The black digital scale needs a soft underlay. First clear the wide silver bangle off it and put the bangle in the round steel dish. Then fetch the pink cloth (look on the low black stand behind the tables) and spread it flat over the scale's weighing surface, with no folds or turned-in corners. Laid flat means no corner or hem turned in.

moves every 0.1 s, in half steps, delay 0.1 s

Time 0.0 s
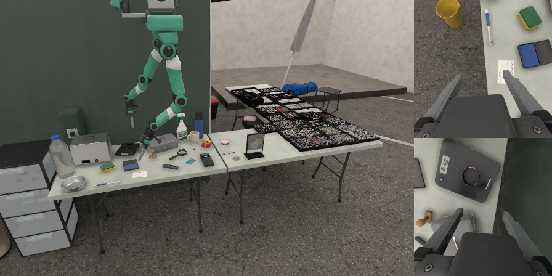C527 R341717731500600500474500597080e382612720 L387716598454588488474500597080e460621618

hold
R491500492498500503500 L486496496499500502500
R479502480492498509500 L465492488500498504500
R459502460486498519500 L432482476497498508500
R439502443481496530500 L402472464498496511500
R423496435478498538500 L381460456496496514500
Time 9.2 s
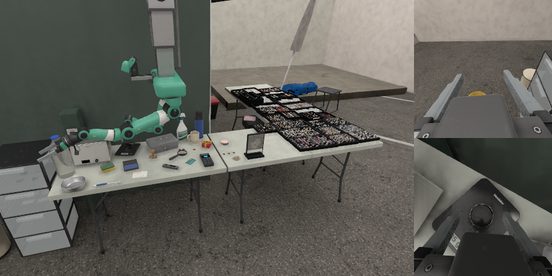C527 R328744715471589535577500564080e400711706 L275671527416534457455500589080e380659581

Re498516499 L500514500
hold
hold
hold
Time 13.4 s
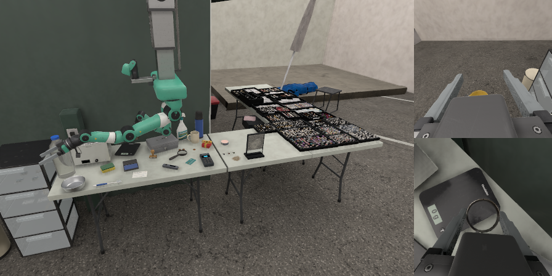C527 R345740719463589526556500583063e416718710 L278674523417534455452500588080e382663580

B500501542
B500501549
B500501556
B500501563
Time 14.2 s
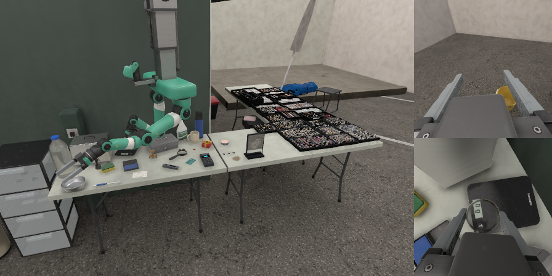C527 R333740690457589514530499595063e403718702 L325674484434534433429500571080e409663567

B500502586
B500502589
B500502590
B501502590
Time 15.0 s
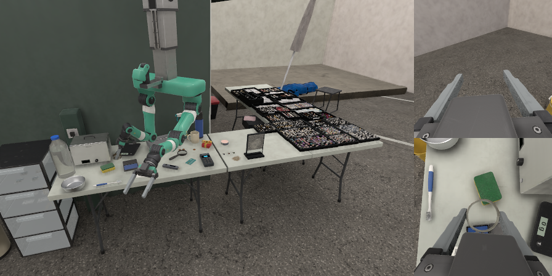C527 R332740635456589491478499598063e388718681 L429674452476534409403500526080e457663566

B500502579
B501501575
B501501569
B501501563
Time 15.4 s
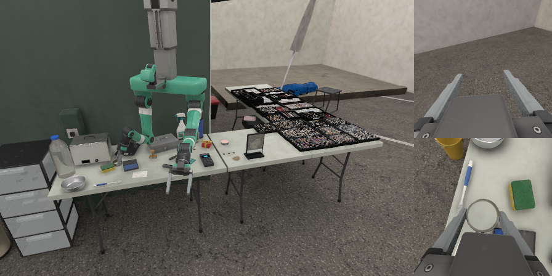C527 R340740615458589482460499592063e385718670 L470674454493534406400500507080e478663573

B500502556
B500501549
B500501542
B500501534
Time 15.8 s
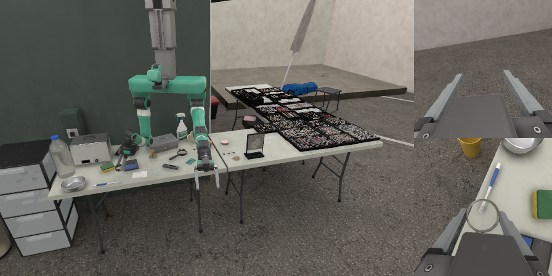C527 R349740600462589476446500584063e385718662 L503674463509534406400500491080e492663580

B500501525
B500500516
hold
hold
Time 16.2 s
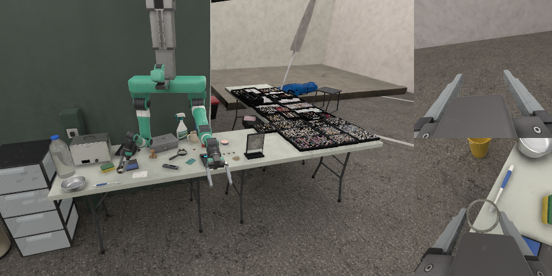C527 R354740594464589473439500579063e385718658 L519674469516534407402500483080e498663585

hold
hold
hold
R487500499500504500500
R471502498500508500500
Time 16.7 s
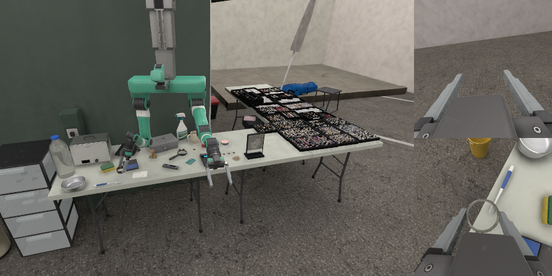C527 R353740594464589473439500579063e385718658 L518674468516534407402500483080e498663585

R438506494500514500500
R409508490500522500500
R383510488500528500500
R365510486499534502500
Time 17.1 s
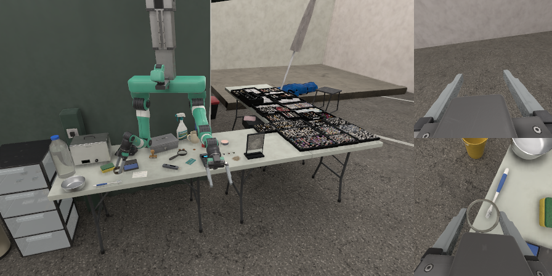C527 R348740593463589474443500582063e384718655 L518674469516534407402500483080e498663585

R355510487499536502500
R352512487499538502500
R353512486499536502500
R353512486501536503500
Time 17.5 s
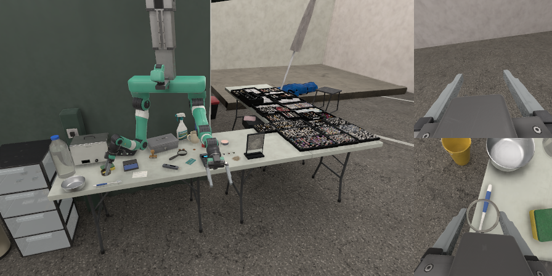C527 R324742591459589482460500592063e376716646 L518674469516534407402500483080e498663585

R353510486501536503500
R353510486501536503500
R355510487499538502500
R355510487499536502500
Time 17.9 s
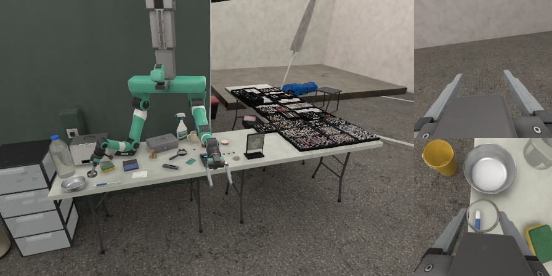C527 R304744589456589490477500597063e364711636 L518674469516534407402500483080e498663585

R362510487499534502500
R373508488499532502500
R400506489499526502500
R430504494499518502500
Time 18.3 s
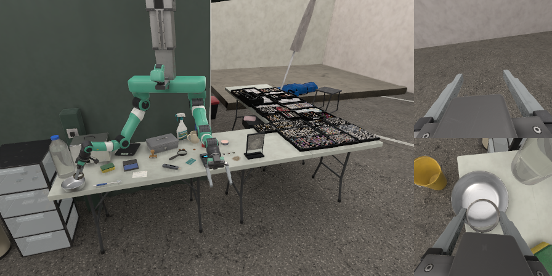C527 R279747586455589500498499600063e350701627 L518674469516534407402500483080e498663585

R463502495
hold
R494500499
hold
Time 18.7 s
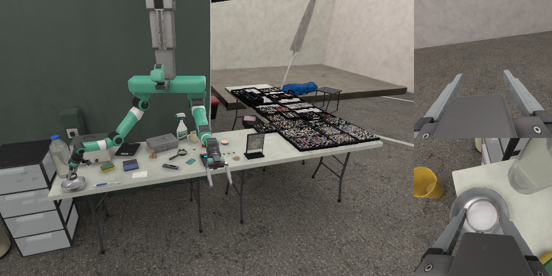C527 R270747586455589503506500600063e343694623 L518674469516534407402500483080e498663585

hold
hold
R501510498
R502522497
R506544494
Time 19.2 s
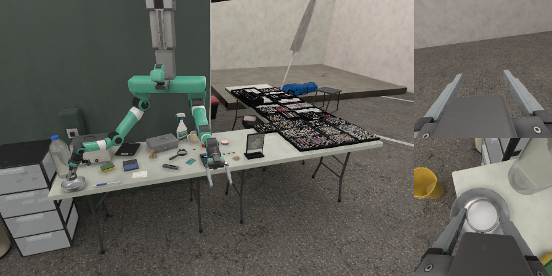C527 R270748585454589503506500600063e343693623 L518674469516534407402500483080e498663585

R509560494
R509564494498502499500
R507560493
R505548496
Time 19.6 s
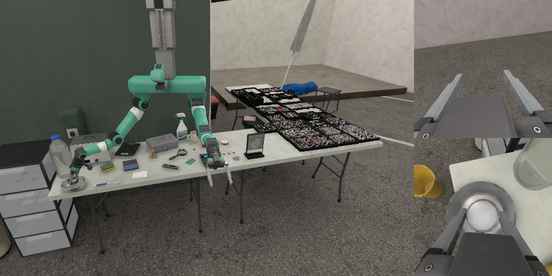C527 R271757585455589503507500600063e343693622 L518674469516534407402500483080e498663585

R502538497500500500500
R501532498
R501526498
R500518500
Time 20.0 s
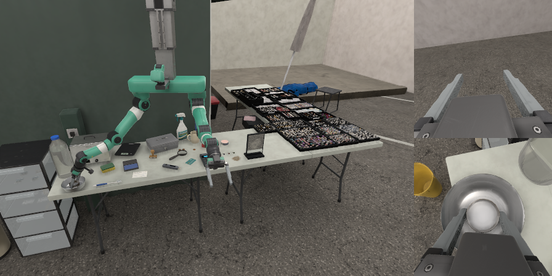C527 R271763584455589503507500600063e343691621 L518674469516534407402500483080e498663585

hold
hold
R500500500
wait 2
R500500500500500500513
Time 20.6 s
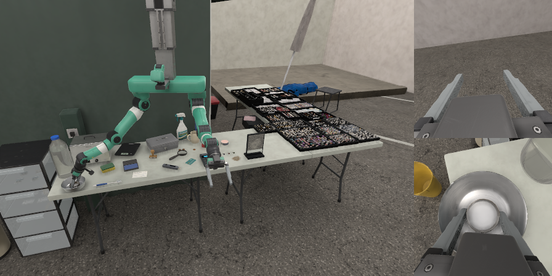C527 R271765584455589503507500600063e342690621 L518674469516534407402500483080e498663585

hold
hold
hold
R500494500
R500482500
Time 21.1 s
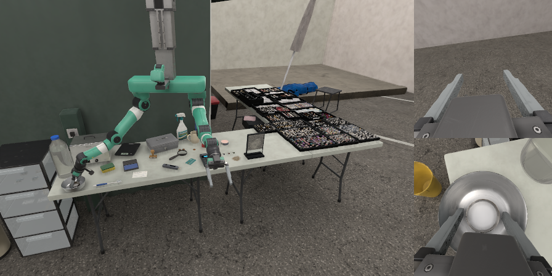C527 R271765584455589503507500600076e342690621 L518674469516534407402500483080e498663585

R500458500
R500426500
R511404505500504500460
R533392511502512501460
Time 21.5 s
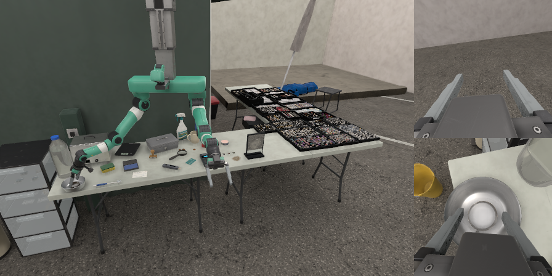C527 R271759584455589503507500600076e343692622 L518674469516534407402500483080e498663585

R564400522501524503460
R593418532502536504460
R609438540501544506468
R612450540504546505500
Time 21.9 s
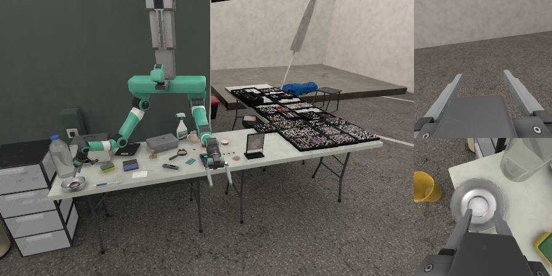C527 R279743586454588507516501599042e349698624 L518674468516534407402500483080e498663585

R598460536504540505500
R574470525502530504500
R548482518502520501500
hold
